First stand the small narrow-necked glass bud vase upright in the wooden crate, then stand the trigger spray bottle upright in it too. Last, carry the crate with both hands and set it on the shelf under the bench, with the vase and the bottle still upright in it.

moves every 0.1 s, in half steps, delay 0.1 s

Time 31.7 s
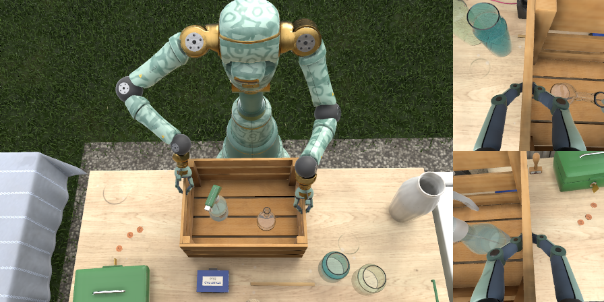C566 R447832359499572431400500501000t500494596i500503596e405787434 L544832341499582443400500502000t500505596i500496597e569815422

R502478504t500521485i500473477 L502478502t500477483i500531471
R502472504t500530472i500465455 L502472504t500471473i500535455
R501472506t500531468i500466449 L503472506t500471471i500535452
R501468508t500530469i500466451 L505468509t500471469i500534449
R505474507i500466452 L511472509498498500500t500472471i500535450
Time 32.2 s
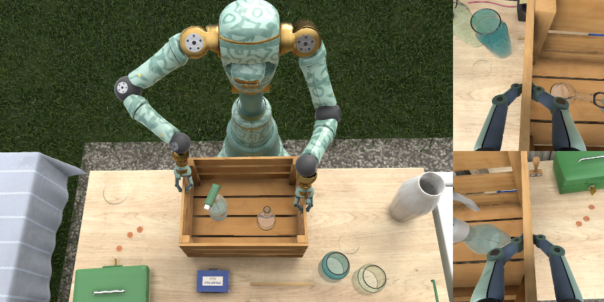C566 R448828359499572431400500501000t500496595i500501595e405785434 L544829341499582443400500502000t500501594i500498596e570814421

R511482507500498502500t500531469 L519480512t500473473i500535449
R521488508500496500500 L529488517500496500500
R529490509500496500500i500466453 L536492521500496500500i500536448
R537492510500496500500 L546492526500494500500
R545492512500494500500 L553492531500494500500
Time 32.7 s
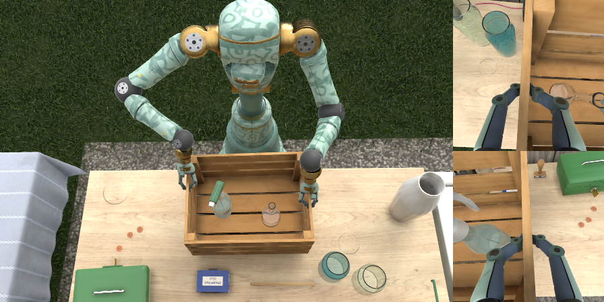C566 R453826360501572431400500499000t500496595i500500595e406787432 L550826345500582443400500499000t500500593i500498596e574815424

R551492515500492502500e521512474 L561492540500492500500e541498532
R557494517498492502500e523514472 L566492546498490500500e547498539
R564494520498492500500e527518470 L573492553498490500500e548496549
R570492525500490500500e533520469 L579492558500490500500e549492555
R572492527500488500500e535522469 L581492562500490500500e549488561
